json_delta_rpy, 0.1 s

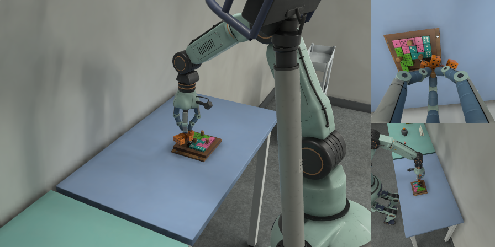R 440 46 901, 0 2 -100, 32 95 2, 8, tips 0 -12 146, 11 6 146, -10 5 146. Base. Camera -441 904 1608, 63 -61 -49, -70 -72 0

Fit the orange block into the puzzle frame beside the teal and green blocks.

{"arm": {"position": {"x": 9.3, "y": -12.2, "z": -1.6}, "rotation": {"roll": 0.0, "pitch": -0.1, "yaw": 6.5}, "grip": 0.00}}
